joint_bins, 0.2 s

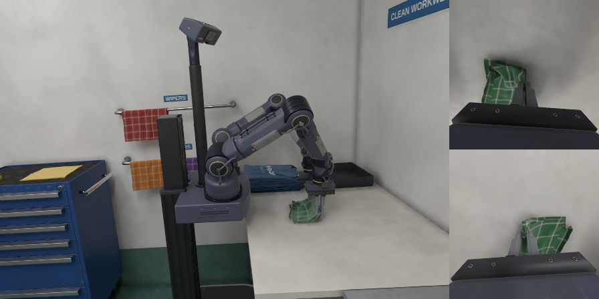R joints 6 55 20 99 -50 42 -42, 469 -101 862, -2 9 -100, -100 -1 1, 10. L joints 0 60 24 95 -53 45 -32, 469 33 861, -1 -9 -100, 100 0 -1, 4. Torso joints 578. Base. Camera 120 -1312 1420, -3 97 -22, 100 2 -7

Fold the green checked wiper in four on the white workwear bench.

125 111 130 138 128 125 133 14 123 112 129 137 128 128 136 0 128 128 128 128
